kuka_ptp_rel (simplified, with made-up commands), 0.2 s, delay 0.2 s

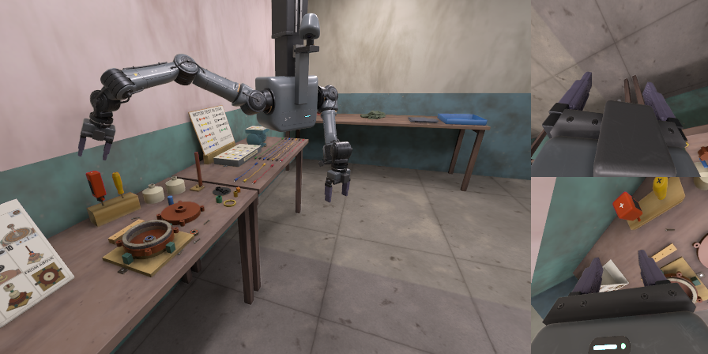R joints 17 122 -63 58 -62 21 49, 48 -934 1126, -23 -40 -89, -6 92 -40, 64. L joints 26 -13 -43 85 22 -114 23, 458 -75 875, 0 0 -100, 0 -100 0, 94. Torso joints 413. Base. Camera 1129 -847 1374, -79 48 -38, 53 85 -3

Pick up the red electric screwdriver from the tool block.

R: PTP_REL {A1 3.85, A2 -1.29, A3 -2.34, A4 -3.50, A5 -0.78, A6 1.80, A7 3.70}
L: PTP_REL {A1 -0.06, A2 0.03, A3 -0.04, A4 0.08, A5 0.01, A6 -0.03, A7 0.03}
